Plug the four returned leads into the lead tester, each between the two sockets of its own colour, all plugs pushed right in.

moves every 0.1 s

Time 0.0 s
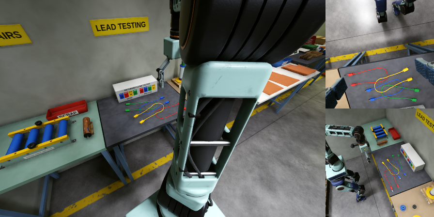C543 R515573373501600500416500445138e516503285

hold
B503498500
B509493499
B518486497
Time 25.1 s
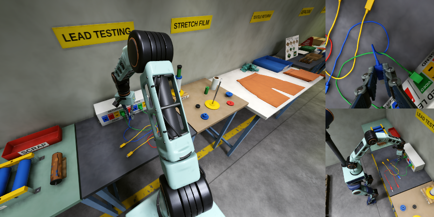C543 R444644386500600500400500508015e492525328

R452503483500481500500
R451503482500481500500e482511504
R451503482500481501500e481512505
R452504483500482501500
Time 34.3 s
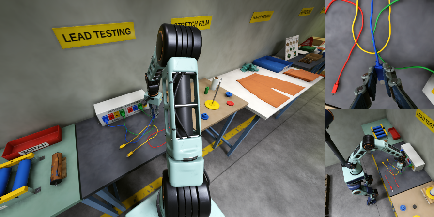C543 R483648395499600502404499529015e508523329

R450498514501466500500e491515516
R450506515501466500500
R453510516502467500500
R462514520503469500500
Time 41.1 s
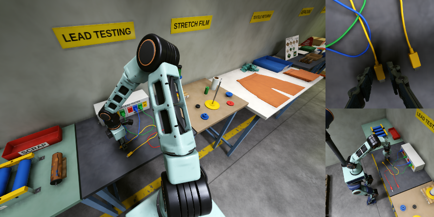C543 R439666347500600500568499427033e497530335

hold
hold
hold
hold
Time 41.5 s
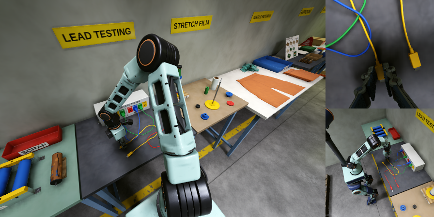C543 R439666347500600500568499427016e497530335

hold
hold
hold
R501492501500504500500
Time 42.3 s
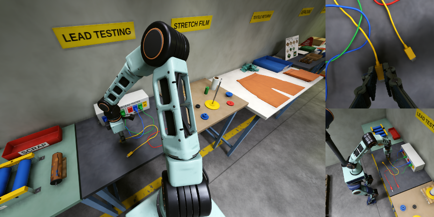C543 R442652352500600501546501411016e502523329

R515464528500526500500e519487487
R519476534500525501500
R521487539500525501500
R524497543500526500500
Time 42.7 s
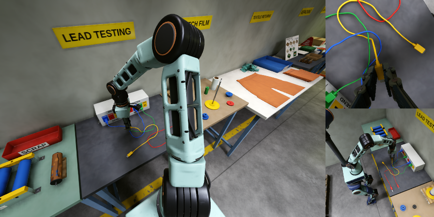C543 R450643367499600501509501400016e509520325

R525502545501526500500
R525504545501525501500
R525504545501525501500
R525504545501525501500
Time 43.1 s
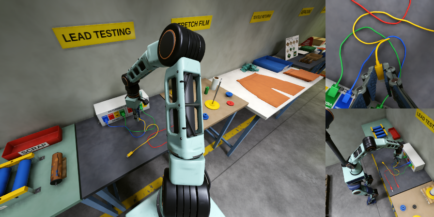C543 R461645387498600502471501404016e511524331

R525504546501525501500
R525504545501525501500
R524504544501525501500
R519507541500525501500
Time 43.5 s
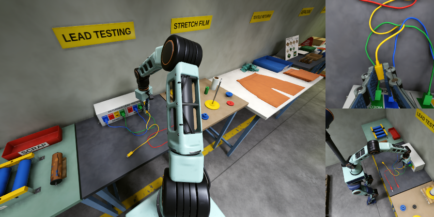C543 R471646406498600503437501422016e513531338

R513511539500525501500
R502516533501523501500e493524519
R492518525501520501500
R490514518501513500500
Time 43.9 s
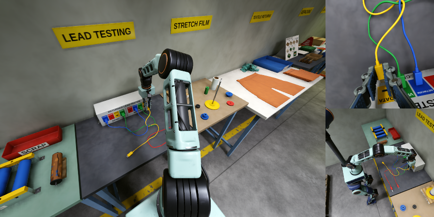C543 R471653419497600503416499446016e510542346

R492507512501506500500
R496502506501502500500
R498500503
R499500501
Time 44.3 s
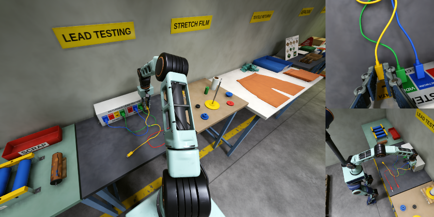C543 R470654422498600504414500449016e507545348

hold
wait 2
R498500502
R497499505499499499500
R496499506
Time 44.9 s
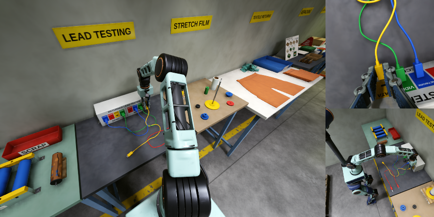C543 R469654423498600504414500448016e506546349

R496500507
R495501509
R494500511
R492500514
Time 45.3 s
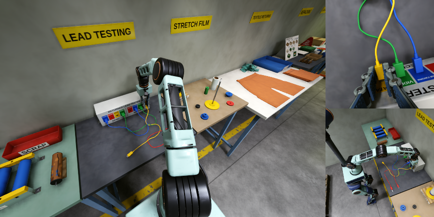C543 R467654426499600502415500448016e504551352

R490500517
R491501515503500501500
R493501512
R497501505
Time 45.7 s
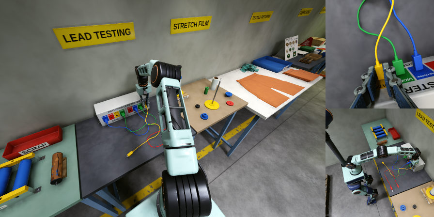C542 R466654427500600501415500448016e502554353

R501501498
R502500497
R501500497
hold
hold
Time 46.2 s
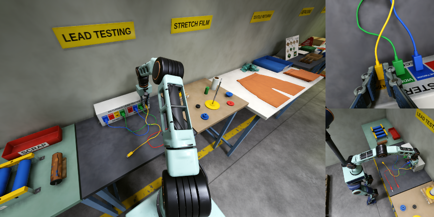C543 R467654426499600504415501448016e504549350

R501500498500500500510
hold
hold
hold
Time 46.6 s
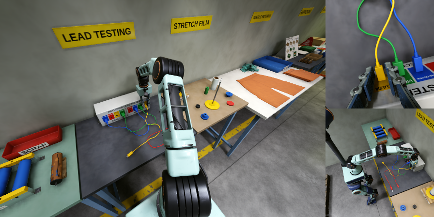C543 R467654425499600504415501448026e504549350

hold
hold
R501493498
R501486494499499500500
R500479485500493500500
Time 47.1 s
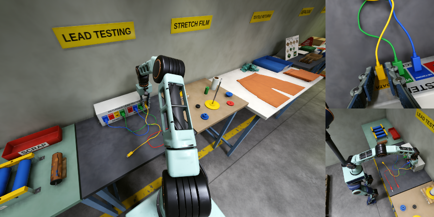C543 R468651424499600504415501448026e505547349

R498477474500486499507
R495480462500478499500
R493488452499472498500
R491496447499469498500e511474478
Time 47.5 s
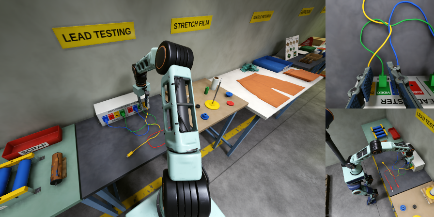C543 R466643409499600503435502424033e508533340

R490501446499469499500
R491502446499469499500
R491502446499468499500
R490502446499469499500
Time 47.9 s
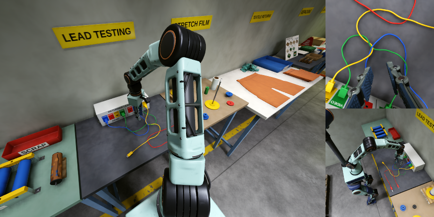C543 R462644385499600503477503403033e512523330

R491502446499469499500
R490502445499469499500
R491503445499469499500
R491504446498469499500
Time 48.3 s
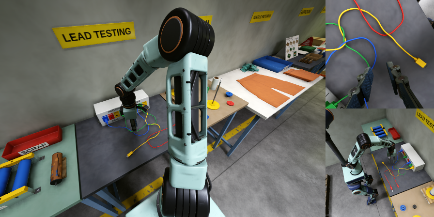C543 R458645361500600502524502403033e512517321

R490506447498468499500
R491513452499469499500e498499498
R492520458499471500500e495504506
R494521469498478500500
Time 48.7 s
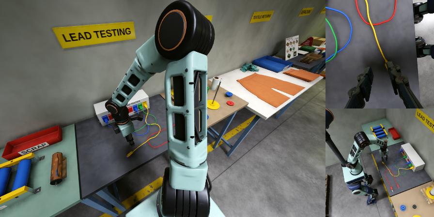C543 R454650340500600501565501424033e510515319

R496517479499485500500
R499509490499492500500
hold
hold
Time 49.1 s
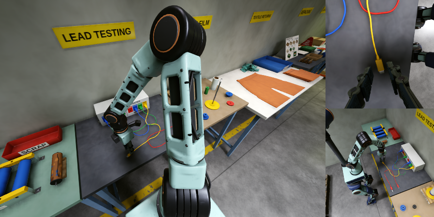C543 R454654335500600500575500434033e508517321

hold
R500508500500501500500
R500517500
R500521500
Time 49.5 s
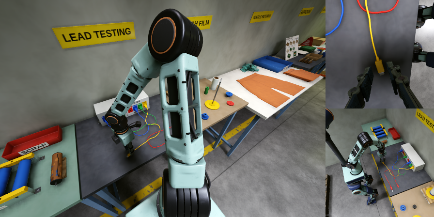C543 R454658335500600500575500434033e506518323

R500519500
R500516500
R500512500
R500506500
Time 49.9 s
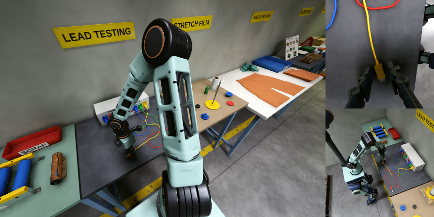C543 R454665334500600499575500434033e502522327

hold
hold
R500500500500500500467
hold
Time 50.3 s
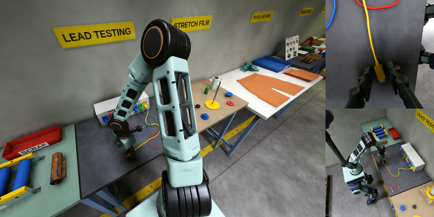C543 R454666334500600500575500434032e502522327

hold
hold
hold
hold
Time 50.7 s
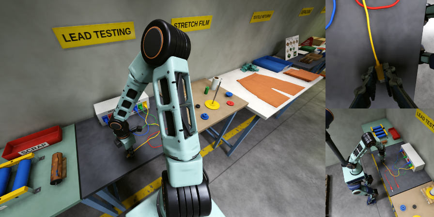C543 R454666334500600500575500434016e502522327

hold
hold
R500491501500506500500
R499481502500513500500
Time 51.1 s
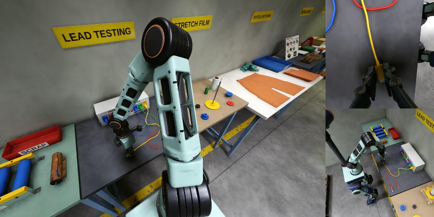C543 R454663335500600500570500429016e503521326

R496470508500522500500
R491463516500529500500
R487460524500532500500
R484464529500534501500
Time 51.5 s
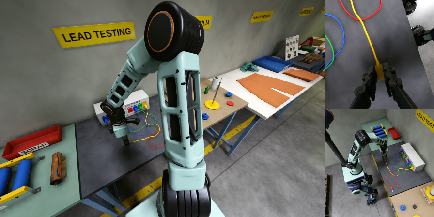C543 R449647343500600501535501406016e506515318

R481477536500534501500
R479490542500534500500e488513518
R477500546500534500500
R476504548500534501500
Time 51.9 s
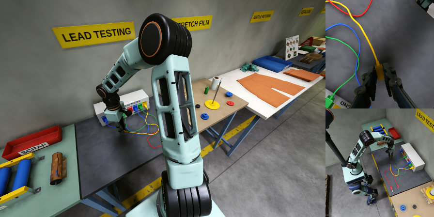C543 R440644361500600500484500401016e501519323

R475506547501533501500
R476506547501534501500
R477508545501534501500
R479511542501533501500
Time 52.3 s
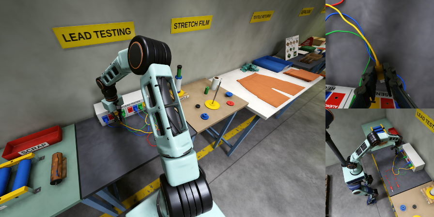C543 R430647381500600500438500422016e491530333

R481516536501531501500
R483519528501527501500
R488515520501518500500
R492509514501509500500
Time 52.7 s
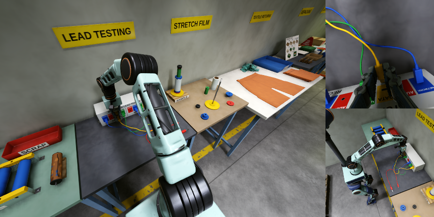C543 R423653392500600501415500447016e482541339

R496503508501503501500
R499501503
hold
hold
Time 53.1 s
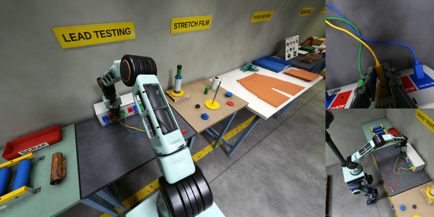C543 R423654393499600501414500448016e481543340

R498500503501500499500
R497500505
R496500506501499499500
R496500506
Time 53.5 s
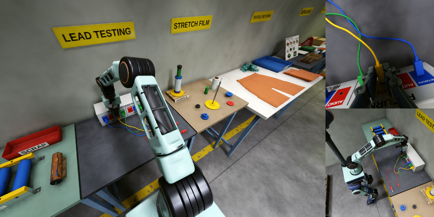C543 R421654396500600503415501448016e479544340

R495500508
R493501511
R491501515
R490501517
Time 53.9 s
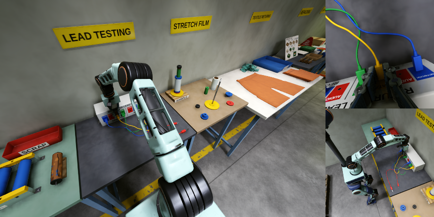C543 R420654399502600500415502448016e477549342

R491501514
R493501512
R497501506
R501501499
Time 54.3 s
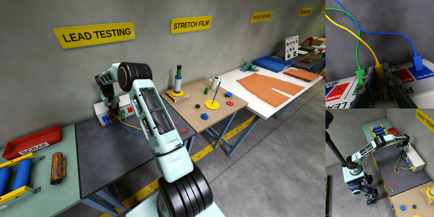C543 R420654398501600501415502448016e477549342

R501501498
R501501498
hold
hold
R501500498499500500510
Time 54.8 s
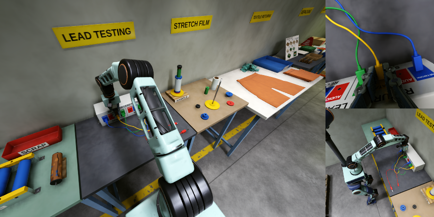C543 R420654397500600503415502448016e478546341

hold
hold
hold
R500500501
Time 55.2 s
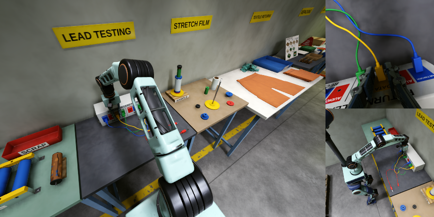C543 R420654397500600502415501448026e478546341

hold
hold
hold
R501494498
R503488497500501500500e507492498
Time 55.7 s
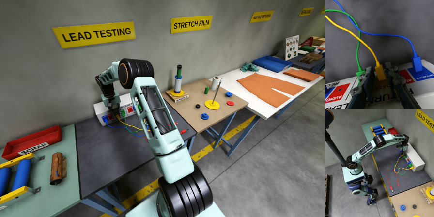C543 R421652397500600502415501448026e479546340

R511480496500504500500
R522477495500508500503
R534480496500514500503
R543487497499519500500
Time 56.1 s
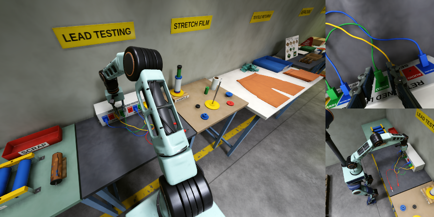C543 R432644395500600503408501462029e486537337

R549494498499521500500
R551499498499521500500
R551501498499521500500
R551502498499521500500
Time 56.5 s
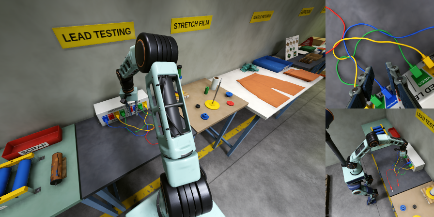C543 R454643394500600502400500493029e496528332

R552502498499521500500
R552502498500521500500
R551502498500521500500
R551501498499521500500
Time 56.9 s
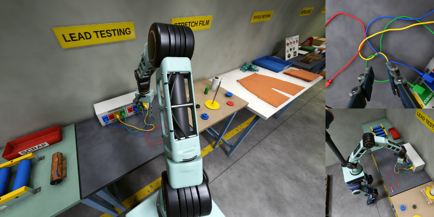C543 R476644393500600502403499525029e504522328

R551501498499521500500
R552502498499521500500e519495495
R552502498499521500500e519496495
R552502498499521500500e517497496
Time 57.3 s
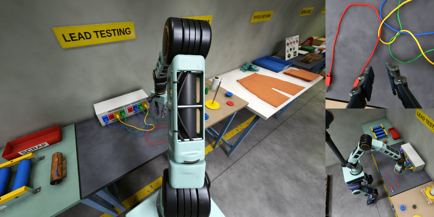C543 R499645392499600501416499554029e512519325

R550503498500521499500e515498497
R549505499500521499500e514500499
R546513498499520500500
R540521498499519500500
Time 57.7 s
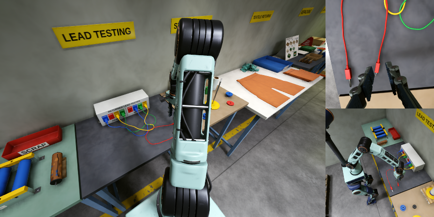C543 R519648391499600500437499577029e519520325

R530521499500516499500
R519516499500511499500
R509508500
hold
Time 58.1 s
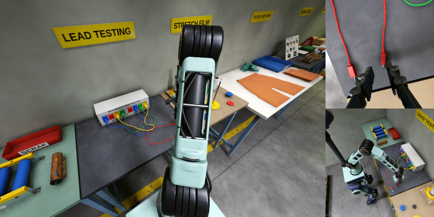C543 R526654391500600500448500585029e521523328

hold
R500500500
R499501500500502500500
R495503501500509500500
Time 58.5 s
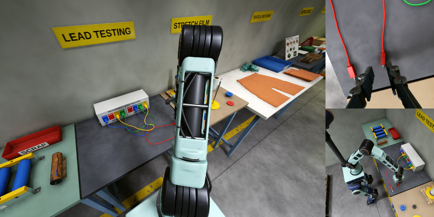C543 R526654391500600500450500587029e521523329

R490506502500515500500
R488511502500517500500
R490514501500516500500
R494517500500510500500
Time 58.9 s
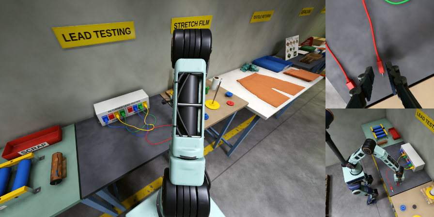C543 R522659392500600500472500596029e517525331

R497517501
R500516500
R501512500500500500471
R501507499
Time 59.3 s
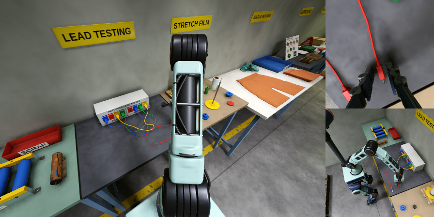C543 R522666392500600500473500596027e517528335

R500502500
hold
hold
hold
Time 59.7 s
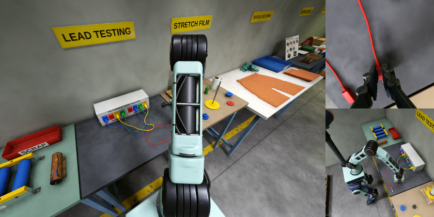C543 R521666392500600500473500596011e516528335

hold
hold
R500491500500496500500
R498482500500492500500
